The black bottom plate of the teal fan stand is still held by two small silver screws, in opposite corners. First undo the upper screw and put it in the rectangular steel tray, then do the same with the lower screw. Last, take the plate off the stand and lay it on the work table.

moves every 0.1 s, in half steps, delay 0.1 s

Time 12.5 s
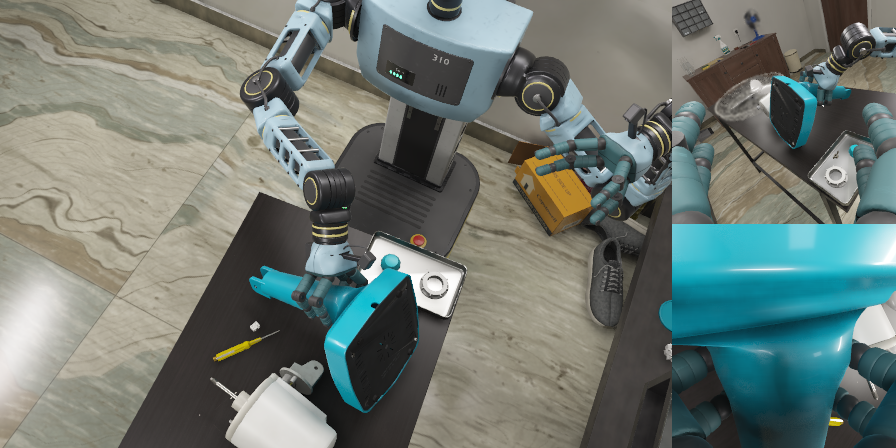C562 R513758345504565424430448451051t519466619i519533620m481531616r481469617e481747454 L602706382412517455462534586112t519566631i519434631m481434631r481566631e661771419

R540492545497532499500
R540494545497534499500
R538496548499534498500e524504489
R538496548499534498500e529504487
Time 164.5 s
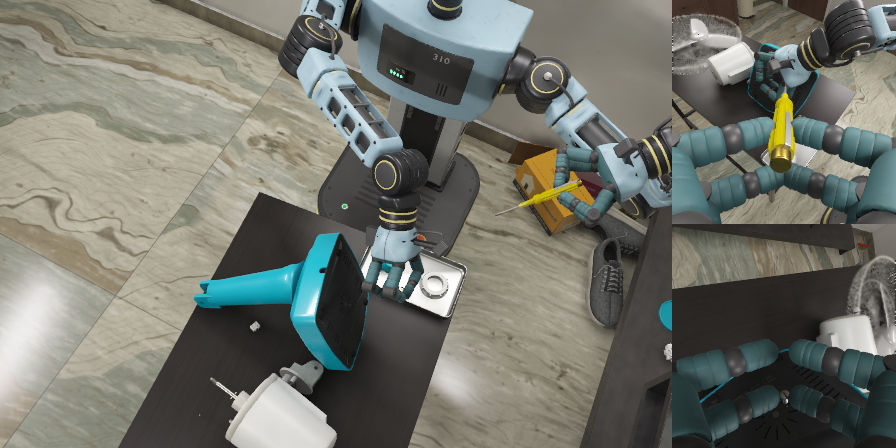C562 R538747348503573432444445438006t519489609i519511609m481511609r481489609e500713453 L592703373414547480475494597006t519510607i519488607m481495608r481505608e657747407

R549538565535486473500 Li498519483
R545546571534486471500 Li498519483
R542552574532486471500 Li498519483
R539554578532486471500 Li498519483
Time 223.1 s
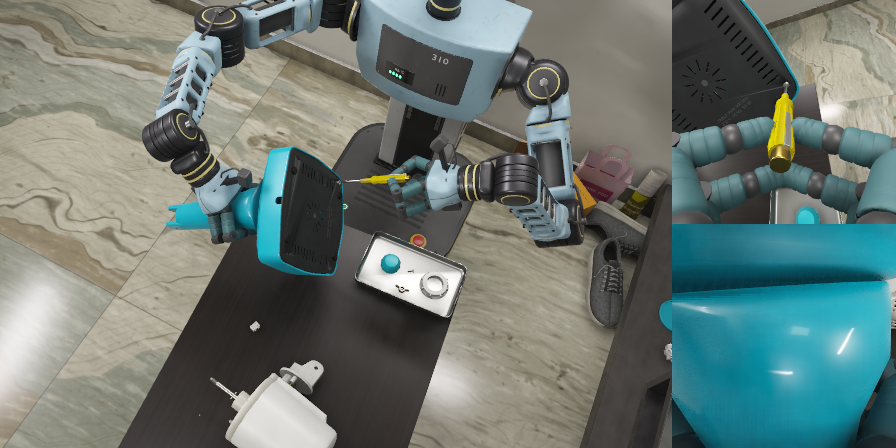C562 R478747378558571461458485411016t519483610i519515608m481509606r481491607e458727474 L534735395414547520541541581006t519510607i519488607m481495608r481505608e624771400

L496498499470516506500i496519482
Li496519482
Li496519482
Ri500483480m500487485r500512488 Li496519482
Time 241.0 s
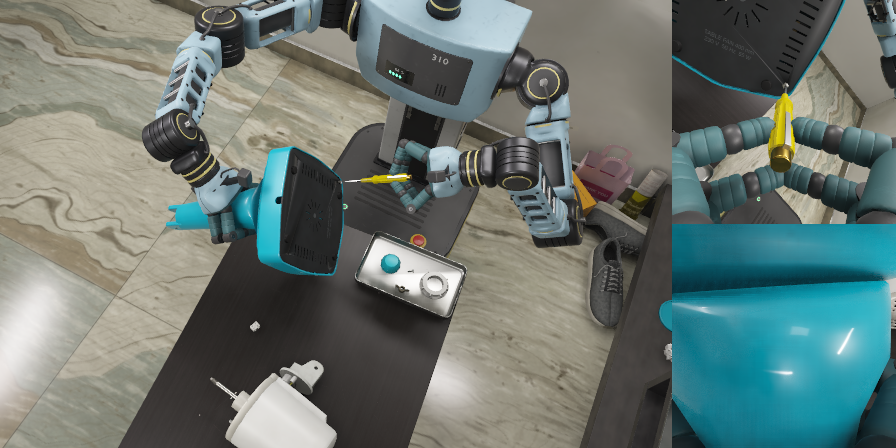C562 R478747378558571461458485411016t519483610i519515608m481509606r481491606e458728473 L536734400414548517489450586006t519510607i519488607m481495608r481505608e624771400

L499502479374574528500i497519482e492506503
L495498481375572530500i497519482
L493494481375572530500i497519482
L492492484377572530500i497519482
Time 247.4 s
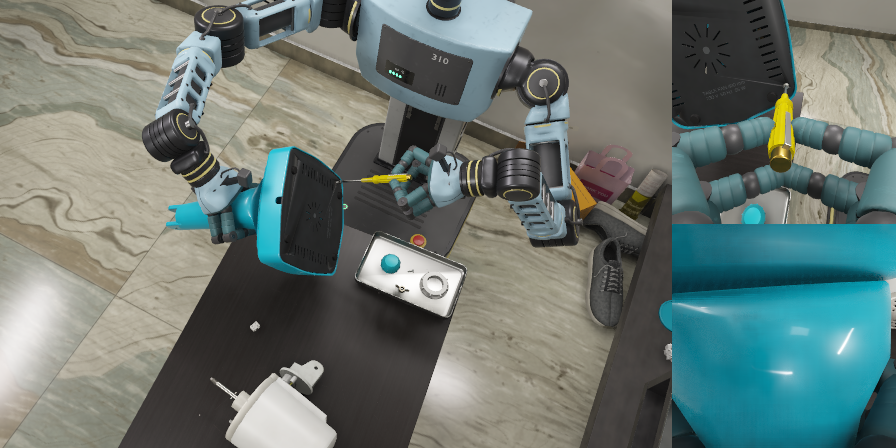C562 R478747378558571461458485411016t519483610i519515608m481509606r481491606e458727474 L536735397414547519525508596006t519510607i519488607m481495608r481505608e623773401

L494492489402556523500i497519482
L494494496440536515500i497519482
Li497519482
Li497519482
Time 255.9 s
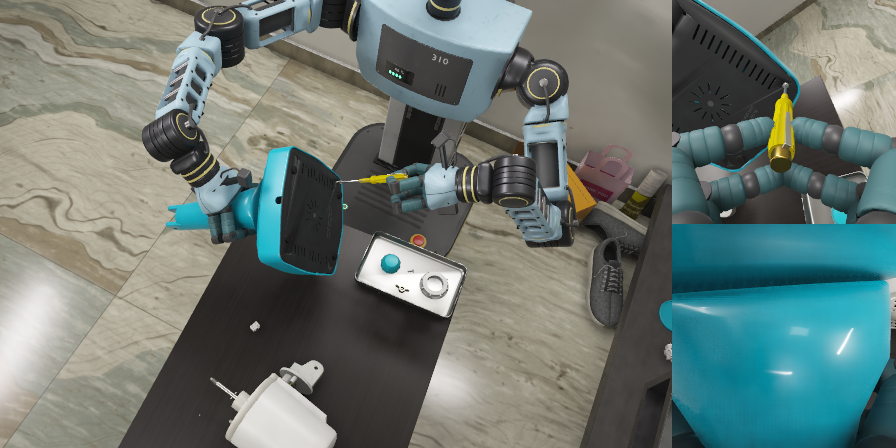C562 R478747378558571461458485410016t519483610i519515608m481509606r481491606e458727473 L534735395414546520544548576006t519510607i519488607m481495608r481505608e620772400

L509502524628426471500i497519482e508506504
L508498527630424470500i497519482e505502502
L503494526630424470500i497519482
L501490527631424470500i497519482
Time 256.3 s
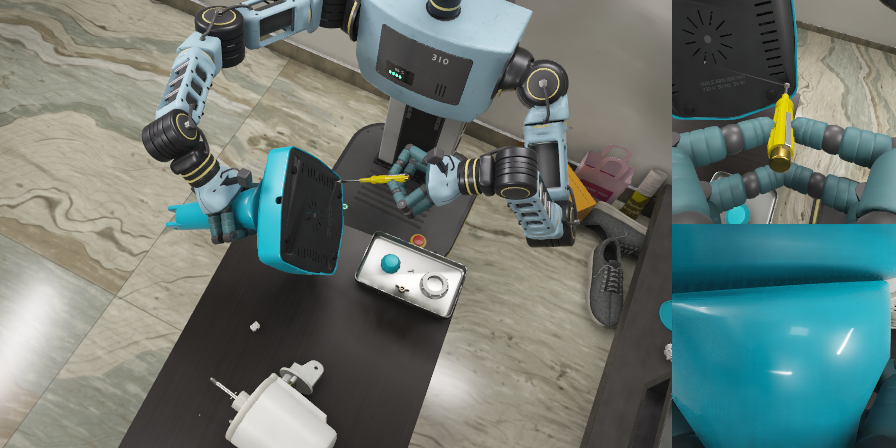C562 R478747378558571461458485410016t519483610i519515608m481509606r481491606e458727473 L535735398414547518510481598006t519510607i519488607m481495608r481505608e622774401

L498486524631424470500i497519482
L497482522631424470500i497519482
L493480517631424470500i497519482e481480488
L492478513631424470500i497519482e476480487
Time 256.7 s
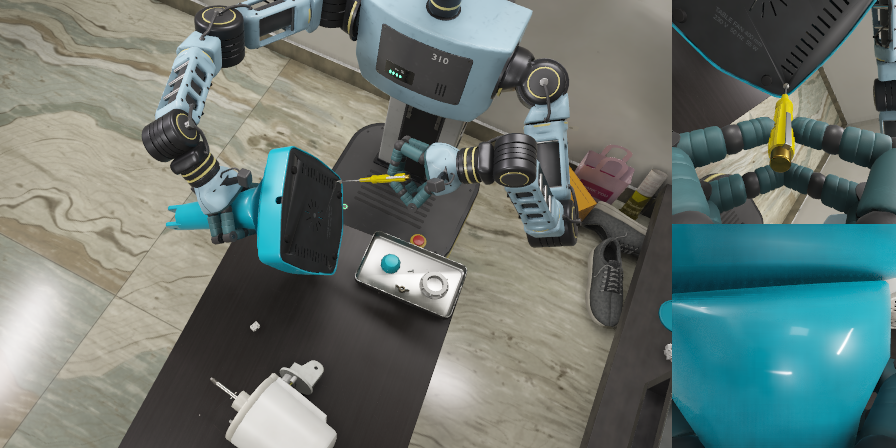C562 R478747378558571461458485410016t519483610i519515608m481509606r481491606e458727473 L535733402415549517468424557006t519510607i519488607m481495608r481505608e621771400

L490476508631424470500i497519482e474478488
L488476502631424470500i497519482e477476489
L488478496631424470500i497519482e480476490
L489480493630424470500i497519482e480480492
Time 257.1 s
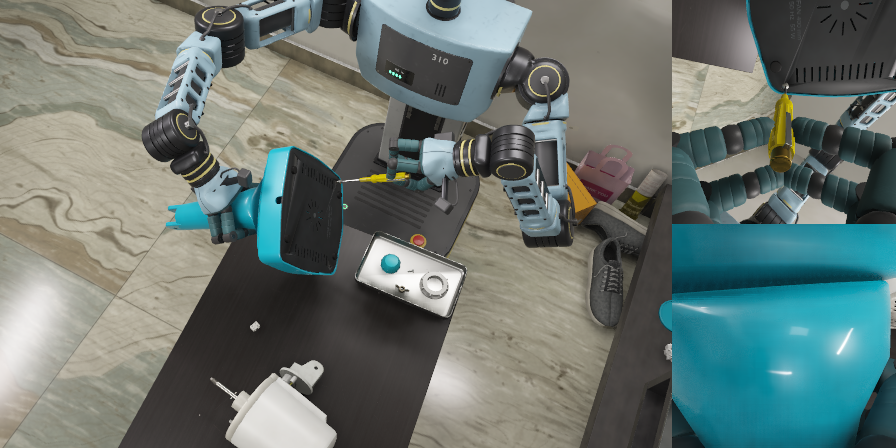C562 R478747378558571461458485410016t519483610i519515608m481509606r481491606e458727473 L533730403416551518446419478006t519510607i519488607m481495608r481505608e618768398

L491484493602440476500i497519482
L494490496563462486500i497519482
Li497519482
Li497519482
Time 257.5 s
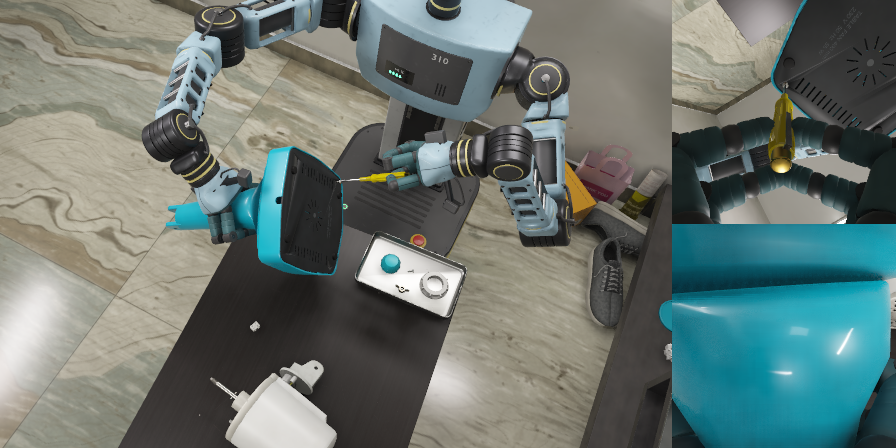C562 R478747378558571461458485410016t519483610i519515608m481509606r481491606e458727473 L532728401417551520452451427006t519510607i519488607m481495608r481505608e616765397

L501498502504498499500i497519482
Li497519482
Li497519482
Li497519482
L506498504491504503500i497519482
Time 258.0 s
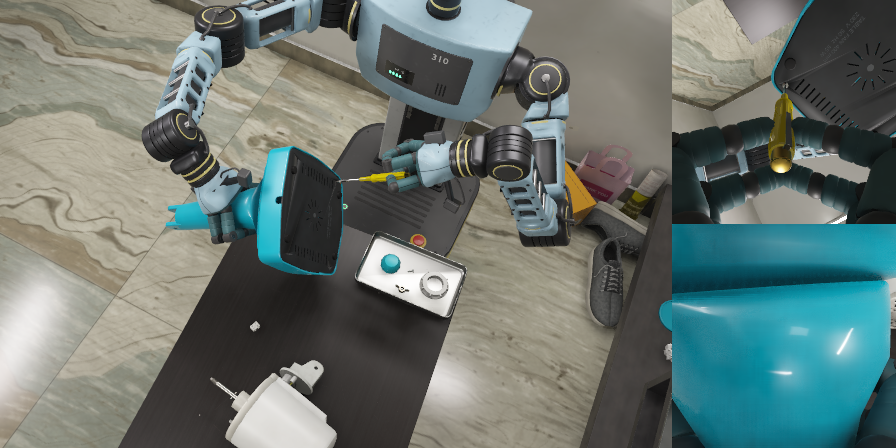C562 R478747378558571461458485410016t519483610i519515608m481509606r481491606e458727473 L531728401417552520453453425006t519510607i519488607m481495608r481505608e615765397

L510498505477512506500i497519482
L515500507449530512500i497519482
L516506509419548518500i497519482
L516510509396560525500i497519482
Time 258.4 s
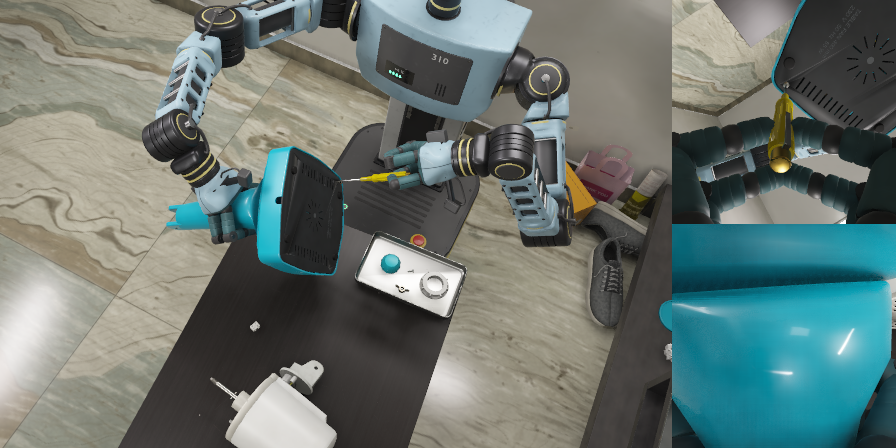C562 R478747378558571461458485410016t519483610i519515608m481509606r481491606e458727473 L532728402416551519450444434006t519510607i519488607m481495608r481505608e616765397

L515516507382568527500i497519482e514522510
L514518503377572530500i497519482e512526510
L513520500374572528500i497519482e513526512
L511518496374572528500i497519482e513524512
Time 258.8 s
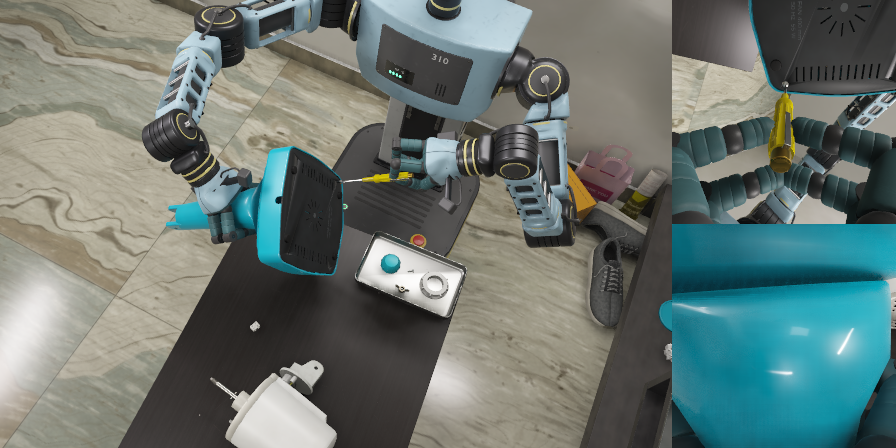C562 R478747378558571461458485411016t519483610i519515608m481509606r481491606e458727474 L535730402416551518448415496006t519510607i519488607m481495608r481504608e619768398

L510518492374572528500i497519482e513522512
L509516488374574528500i497519482e510520511
L505514485374574528500i497519482
L502510482375574530500i497519482
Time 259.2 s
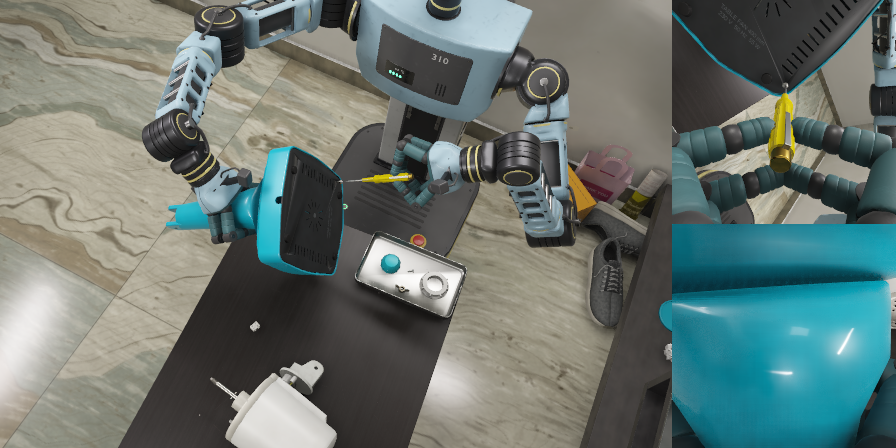C562 R478747378558571461458485411016t519483610i519515608m481509606r481491606e458727474 L536733401414549517474431568006t519510607i519488607m481495608r481505608e621772400

L501506480375572530500i497519482
L499502479375572530500i497519482
L496500478375572530500i497519482e489502500
L493496481374572528500i497519482e482498496
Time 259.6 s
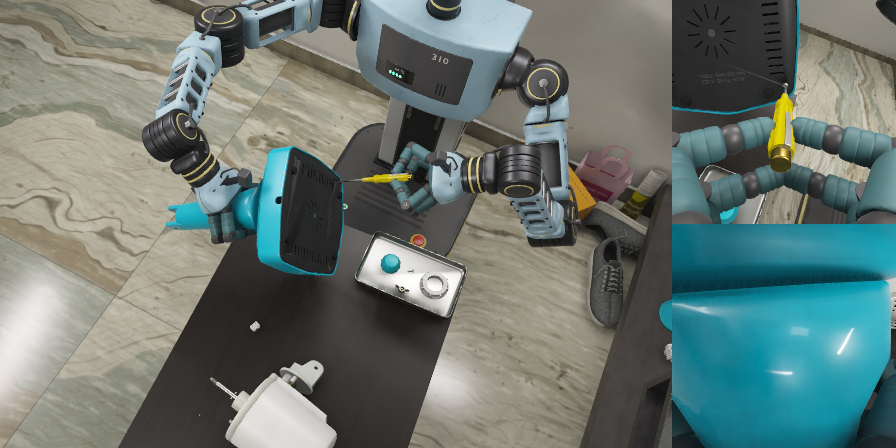C562 R478747378558571461458485411016t519483610i519515608m481509606r481491606e458727474 L536734398414547518516490598006t519510607i519488607m481495608r481504608e622773401

L491492482376572528500i497519482
L491492488402556523500i497519482
L494494494440536515500i497519482
L497498499471516508500i497519482
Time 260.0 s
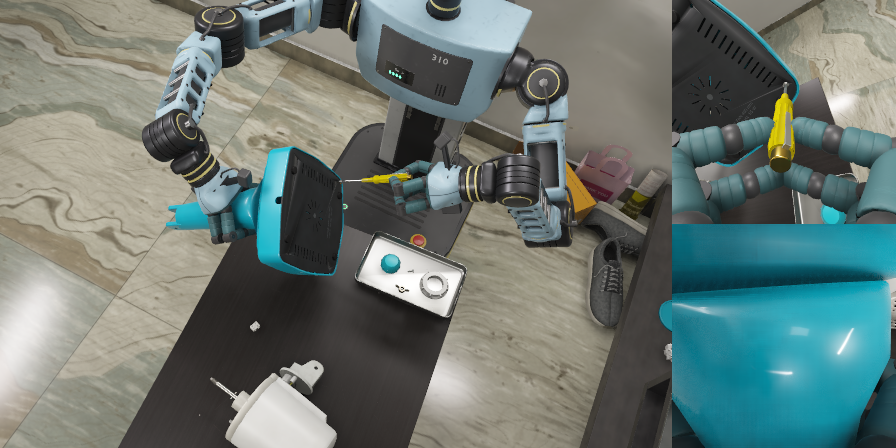C562 R478747378558571461458485411016t519483610i519515608m481509606r481491606e458728473 L535734394414547521546554571006t519510607i519488607m481495608r481505608e620772400

Li497519482
Li497519482
Li497519482
Li497519482
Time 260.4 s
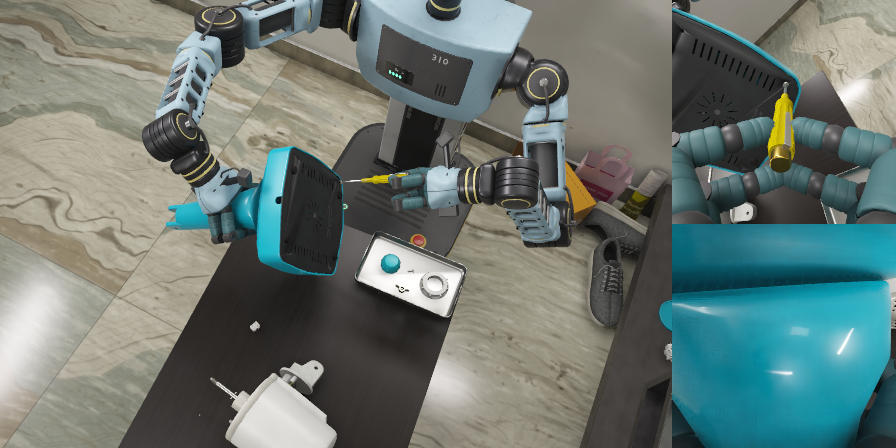C562 R478747378558571461458485411016t519483610i519515608m481509606r481491606e458727473 L534734394414546521548564560006t519510607i519488607m481495608r481505608e619772400

Li497519482
Li497519482
Li497519482
Li497519482
L499500503i497519482
L495502504i497519482
Li497519482
Li497519482
Li497519482
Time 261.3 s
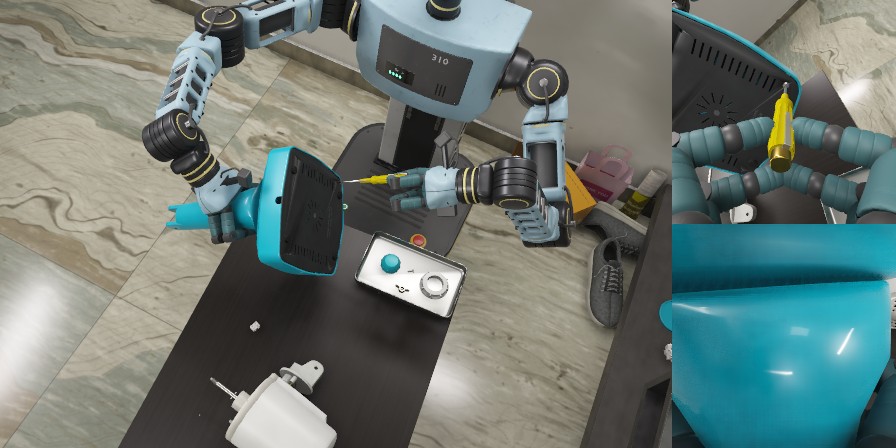C562 R478747378558571461458485411016t519483610i519515608m481509606r481491606e458727473 L534734394414546521548564560006t519510607i519488607m481495608r481505608e619772400

Li497519482
Li497519482
Li497519482
Li497519482
L505502507525486493500i497519482
L507504512560464485500i497519482
L510506516594446477500i497519482e508510505
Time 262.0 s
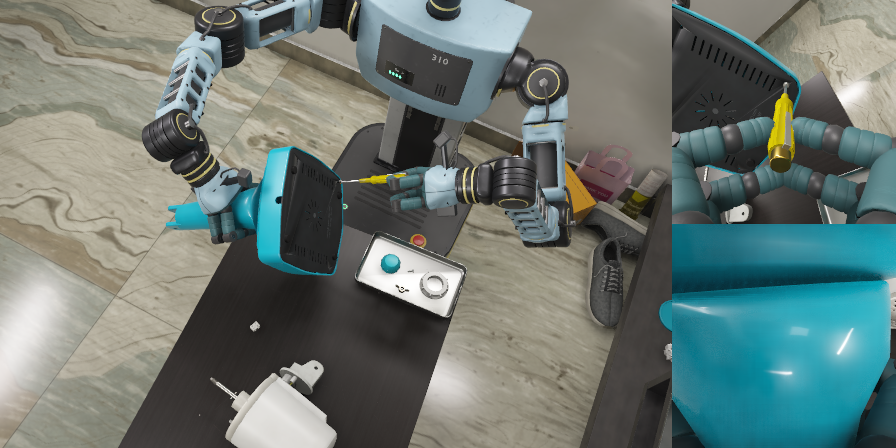C562 R478747378558571461458485410016t519483610i519515608m481509606r481491606e458727473 L534734394414546521547559566006t519510607i519488607m481495608r481505608e619773400

L509506520610436475500i497519482e507510508
L508504523618432473500i497519482e506508506
L507500525620430472500i497519482e505504502
L505496526621430471500i497519482e502500499
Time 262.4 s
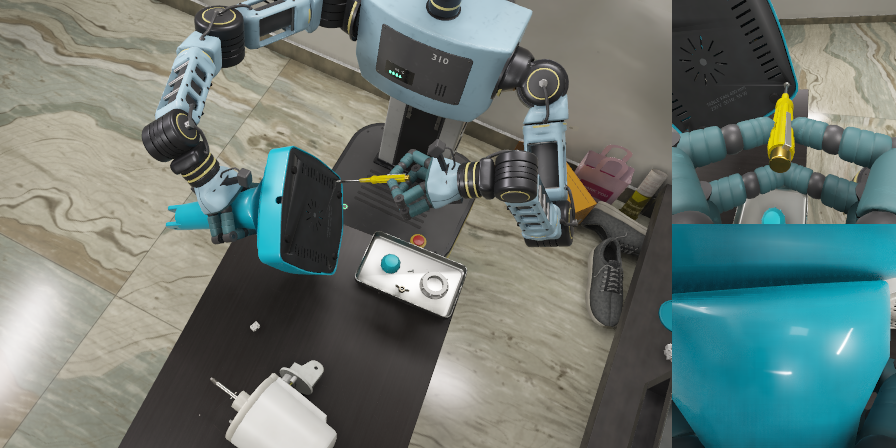C562 R478747378558571461458485410016t519483610i519515608m481509606r481491606e458727473 L535735397414547519523504597006t519510607i519488607m481495608r481505608e621774401

L502492525621430471500i497519482e499496496
L500488523622430473500i497519482e494490494
L499486522621430471500i497519482e491488493
L496484518621430471500i497519482e490486491
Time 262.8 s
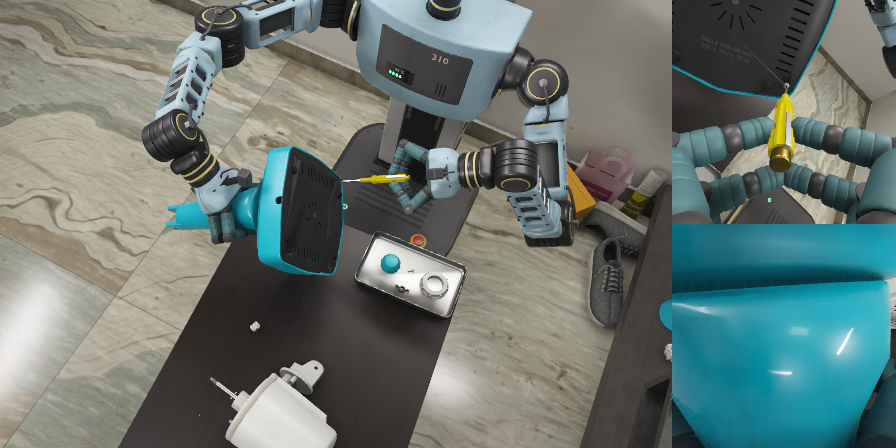C562 R478747378558571461458485410016t519483610i519515608m481509606r481491606e458727473 L535734401414548517484442580006t519510607i519488607m481495608r481505608e621773401

L495482515621428471500i497519482e483482489
L491480512621428471500i497519482
L490478508621428471500i497519482
L491478503621430471500i497519482
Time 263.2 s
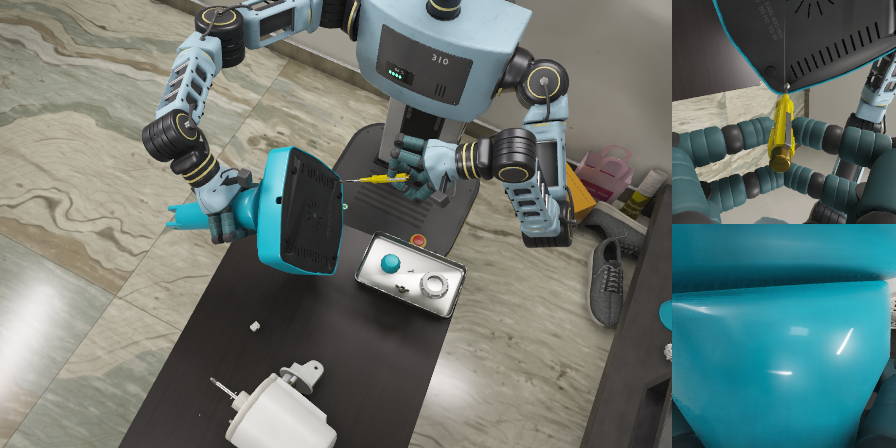C562 R478747378558571461458485410016t519483610i519515608m481509606r481491606e458727473 L534732403415550517452414516006t519510607i519488607m481495608r481505608e619770399

L489478498620430472500i497519482
L489480493620430472500i497519482e480482492
L490484491621428471500i497519482e479486495
L491486486621428471500i497519482
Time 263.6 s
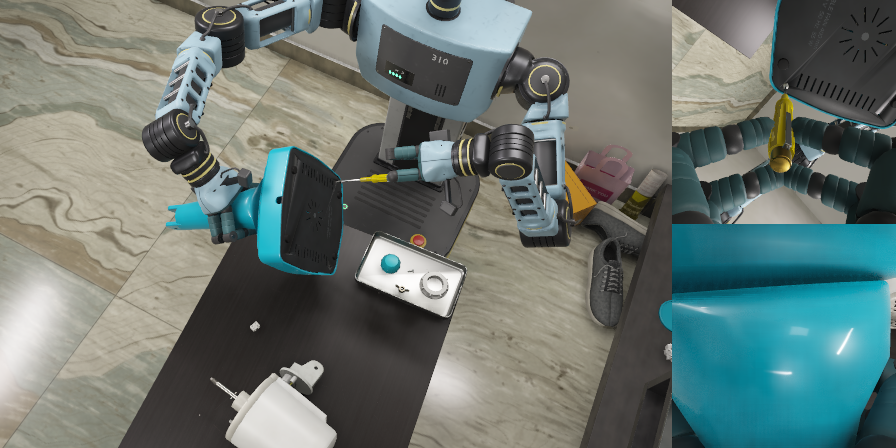C562 R478747378558571461458485410016t519483610i519515608m481509606r481491606e458727473 L532728402417552519447436444006t519510607i519488607m481495608r481505608e616766397

L492490484621428471500i497519482
L493492481620428474500i497519482
L495496481620430474500i497519482
L497500480620430474500i497519482e496504501
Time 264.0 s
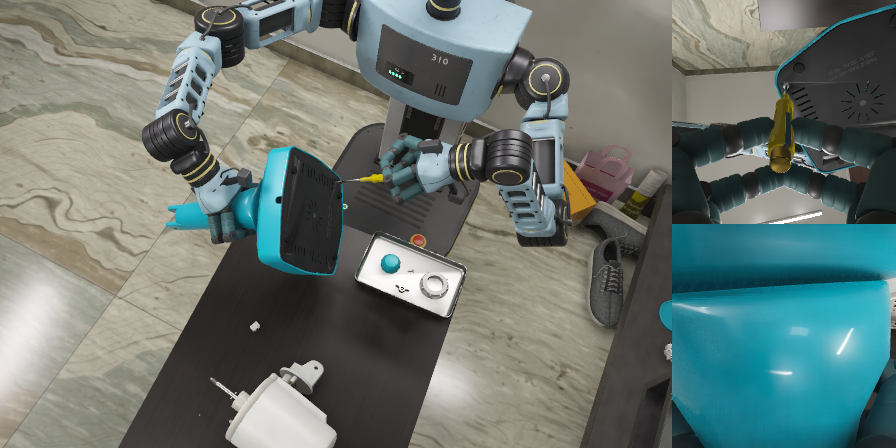C562 R478747378558571461458485410016t519483610i519515608m481509606r481491606e458727473 L531727399417551521473496404006t519510607i519488607m481495608r481505608e614765397

L500504481620430472500i497519482e497506503
L501504485594446477500i497519482
L501504491558466485500i497519482
L501502497i497519482
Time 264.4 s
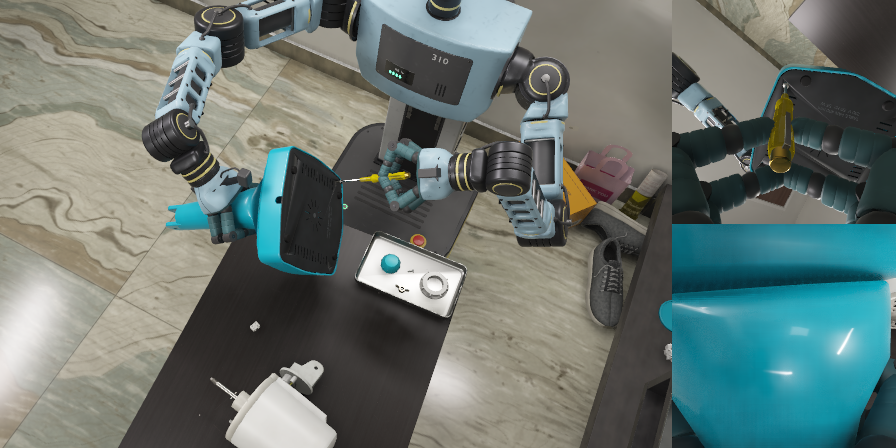C562 R478747378558571461458485410016t519483610i519515608m481509606r481491606e458727474 L531728396416550523509553416006t519510607i519488607m481495608r481505608e614765397

Li497519482
Li497519482
Li497519482
Li497519482
L505496502i497519482
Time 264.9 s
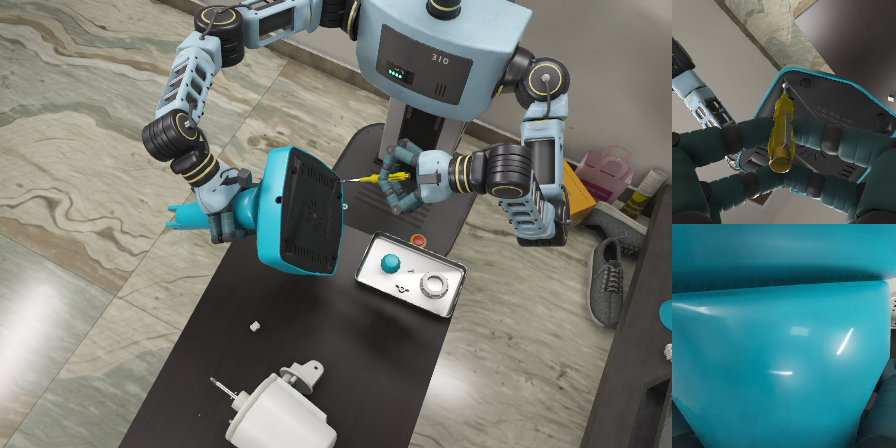C562 R478747378558571461458485410016t519483610i519515608m481509606r481491606e458727474 L531728395416550523513559420006t519510607i519488607m481495608r481505608e614765397

L509494501i497519482
L519488500i497519482
L528482496i497519482
R506500498496502499500 L537474502474512505500i497519482
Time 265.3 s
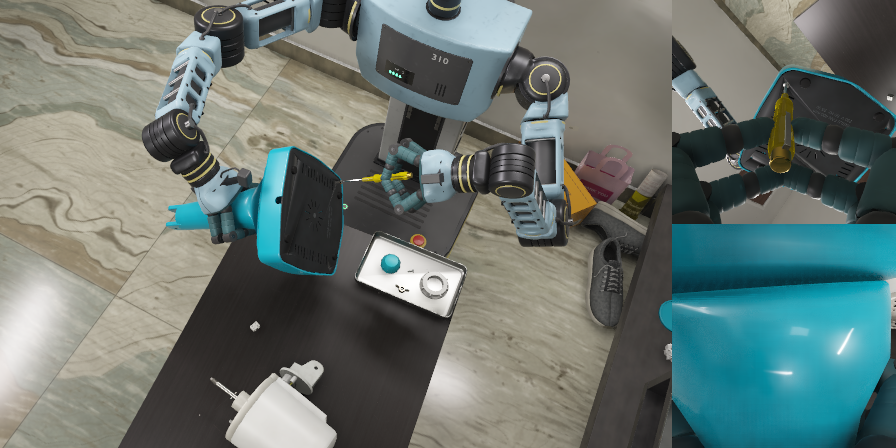C562 R478747378558571461458485410016t519483610i519515608m481509606r481491606e458727474 L532727395416550523513559420006t519510607i519488607m481495608r481505608e615765397

R511504490491504503500 L543466508439526513500i497519482
R519510481483508506500 L550458516409542518500i497519482e516480492
R522512473477510508500e488506515 L562452518390548520500i497519482e527472492
R525514470475512507500 L571448515383552519500i497519482e546462492
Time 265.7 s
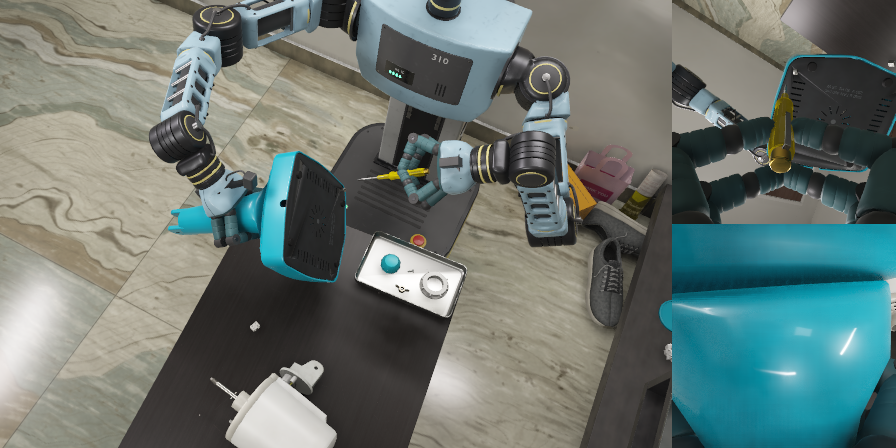C562 R480748376555571455456479413016t519483610i519515608m481509606r481491606e457728474 L539722396416551518498531405006t519510607i519488607m481495608r481505608e618763396

R525514468473512508500 L580448509383552517500i497519482e562456495
R526516467473512508500 L585452499381554513500i497519482e572458500
R526516467471512508500 L588458490381554511500i497519482e581462507
R526516465471512508500 L587464481380554509500i497519482e579470512
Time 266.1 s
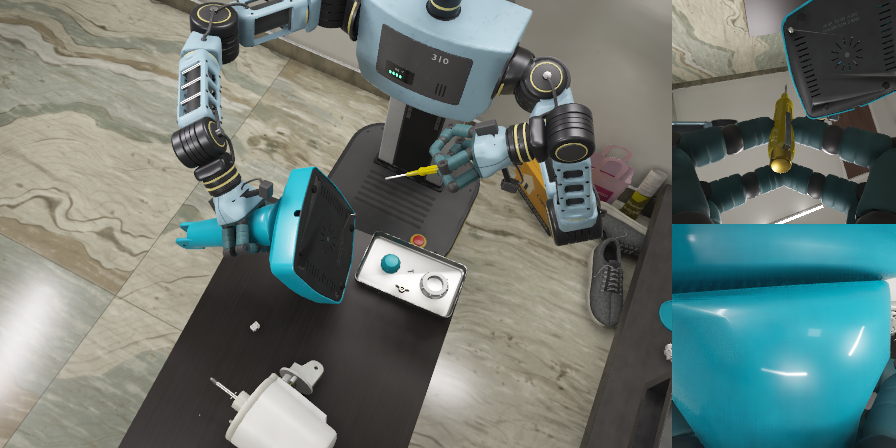C562 R484751370548566442453464420016t519483610i519515608m481509606r481491606e455729477 L551714396415552509470467410006t519510607i519488607m481495608r481504608e626757395

R527518463471512508500 L587470475379554507500i497519482e576476517
R525528453473512508500 L585474470380554503500i497519482e566482519
R523540441475510507500 L585476465379552501500i497519482e573484525
R517548436480508503500 L585478459380552497500i497519482e562488524
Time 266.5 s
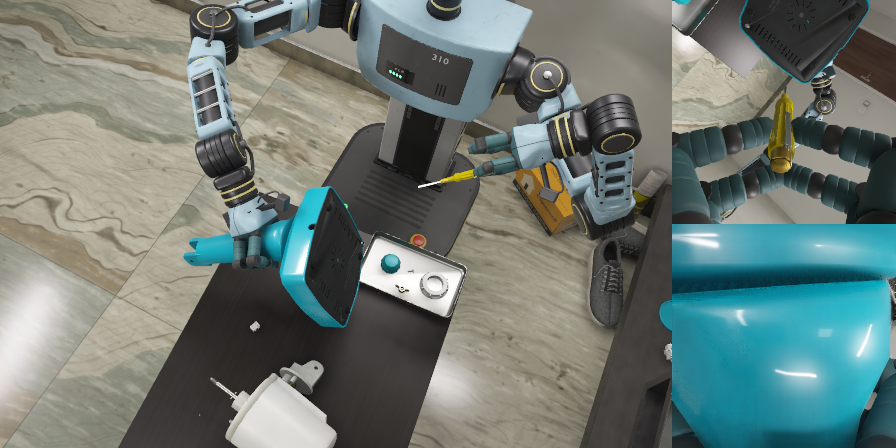C562 R487755363540559430450450429016t519483610i519515608m481509606r481491606e454731477 L565709392414551500453421461006t519510607i519488607m481495608r481504608e638752397

R510550439 L586480456379554495500i497519482e563486528
R504546452 L583480453378554493500i497519482e554488527
R502542463 L580480452380554490500i497519482e553486528
R500536477 L572480453379554488500i497519482e543488525
